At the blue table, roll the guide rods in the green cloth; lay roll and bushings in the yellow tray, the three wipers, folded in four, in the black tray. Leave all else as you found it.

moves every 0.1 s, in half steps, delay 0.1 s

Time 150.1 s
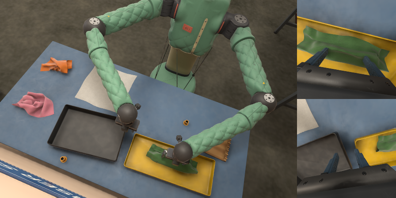C563 R494747327500600500594500466050e446685445 L558768291500600500595500470110e668703357

L502502502
L502502502
L502502502
L500502502
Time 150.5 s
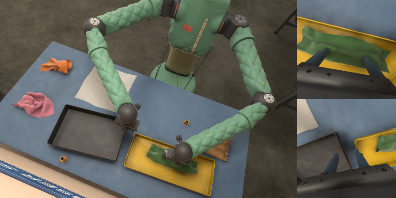C563 R494747327500600500594500466050e446685445 L558769291500600500595500470110e668703357

L500502502
L502502502
L502496502
hold
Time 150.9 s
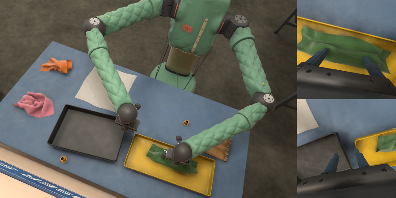C563 R494747327500600500594500466050e446685445 L558770291500600500595500470110e668704357

L500498502
hold
hold
hold
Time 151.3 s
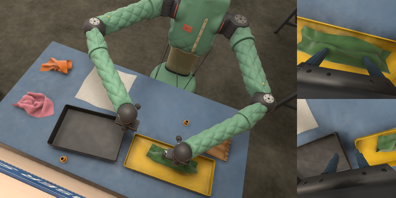C563 R494747327500600500594500466050e446685445 L558770291500600500595500470110e668704357

hold
L500498500
L500498498
L500500496
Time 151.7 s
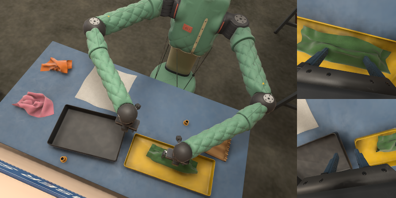C563 R494747327500600500594500466050e446685445 L558770291500600500595500470110e667704357

L500500496
L498500496
L498500496
L500500496
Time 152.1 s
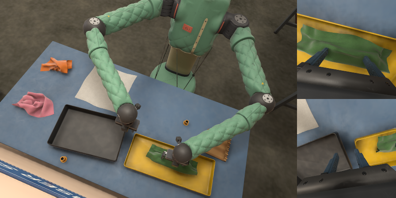C563 R494747327500600500594500466050e446685445 L558770289500600500595500470110e666704357

L500500496
L500500496
L500500496
L500500498
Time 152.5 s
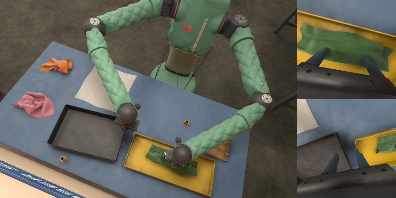C563 R494747327500600500594500466050e446685445 L557770288500600500595500470110e665704357

L500500498
L500500496
L500500496
L500500496
